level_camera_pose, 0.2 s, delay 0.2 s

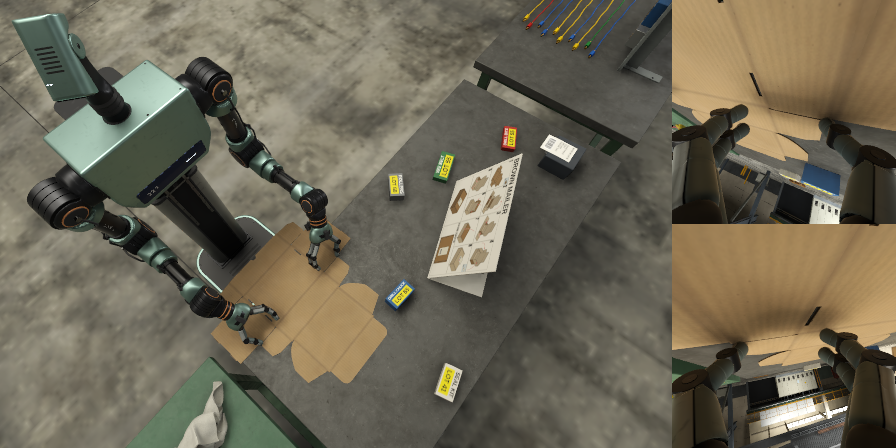R -309 1269 181, 67 70 -25, 49 -17 85, 79, tips 0 -49 145, 12 47 147, -12 47 147. L -107 1261 421, 12 80 -59, 74 32 59, 78, tips 0 48 145, 12 -47 147, -12 -47 147. Base. Camera 2093, -5 91 40, 100 6 0
R423817295567570475549483585079t500500500i500500500m500500500 L473815355512580441574532559078t500500500i500500500m500500500 B500500500

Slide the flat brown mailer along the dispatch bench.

R422811294567570475550482585043t500520500i500481500m500481500 L474809356511580442572534560080t500502501
